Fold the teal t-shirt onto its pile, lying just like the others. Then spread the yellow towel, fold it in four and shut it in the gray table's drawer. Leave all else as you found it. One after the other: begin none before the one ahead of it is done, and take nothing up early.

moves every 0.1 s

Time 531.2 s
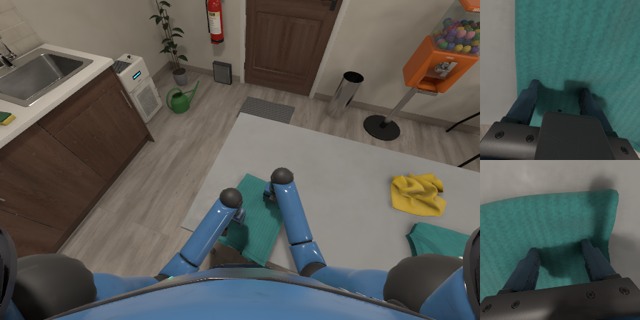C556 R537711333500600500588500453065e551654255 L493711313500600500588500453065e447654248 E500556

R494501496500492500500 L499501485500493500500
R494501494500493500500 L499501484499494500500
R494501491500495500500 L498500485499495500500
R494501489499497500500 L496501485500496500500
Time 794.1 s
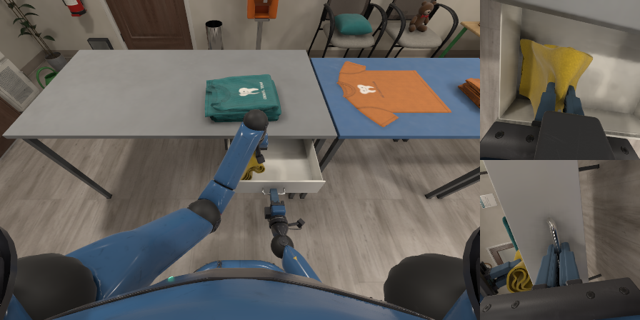C556 R535689338501524597500597476008e569648214 L514665369504598518600496499018e474636294 E500556

L490481499502500499500
L490482499502500499500
L491484499501500498500
L492485499501500498500
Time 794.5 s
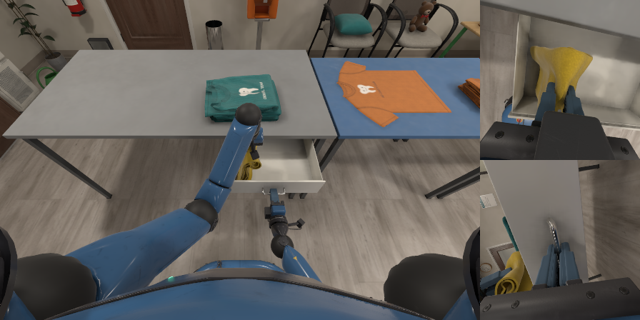C556 R535689338501524597500597476008e569648214 L510657369506598520600494499018e472636294 E500556

L493488499
L495492500
L498495500
hold
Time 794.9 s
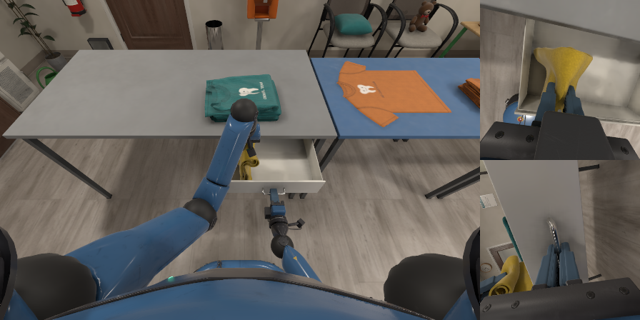C556 R535689338501524597500597476008e569648214 L507653369507598521600493499018e471636295 E500556

L500499500501500499500
hold
hold
hold
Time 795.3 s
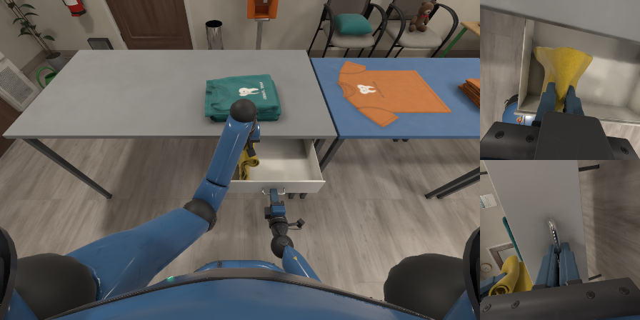C556 R535689338501524597500597476008e569648214 L507653369508597522600493499018e471636295 E500556

hold
hold
hold
hold
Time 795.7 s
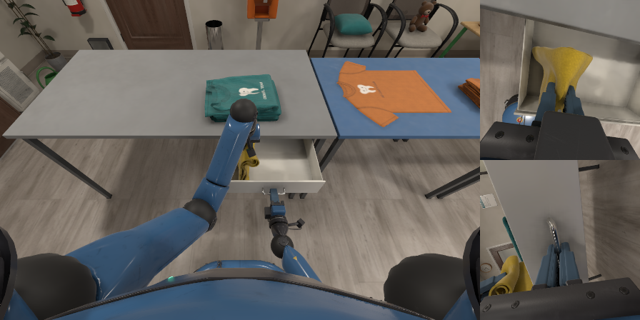C556 R535689338501524597500597476008e569648214 L507653369507597522600493499018e471636295 E500556

hold
hold
hold
hold
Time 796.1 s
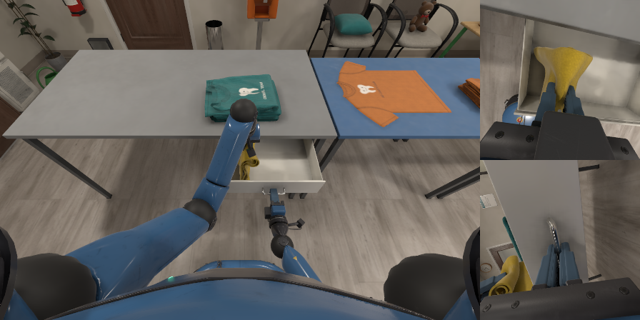C556 R535689338501524597500597476008e569648214 L508653369507597522600493499018e471636295 E500556

hold
hold
hold
hold
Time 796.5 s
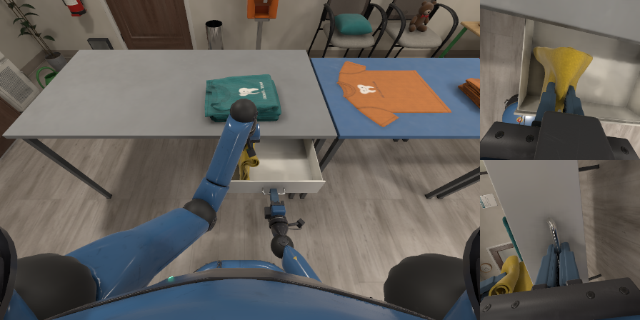C556 R535689338501524597500597476008e569648214 L508653369507597522600493499018e471636295 E500556

hold
hold
hold
hold
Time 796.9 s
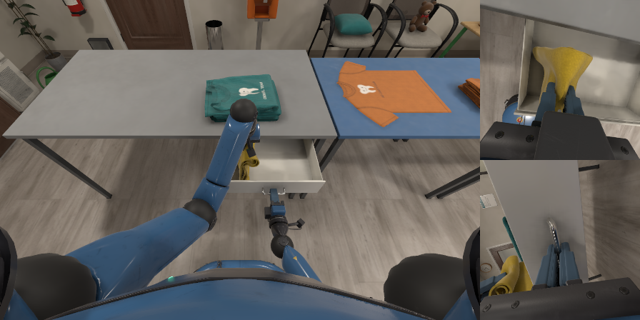C556 R535689338501524597500597476008e569648214 L508653369507597522600493499018e471636295 E500556

hold
hold
hold
hold
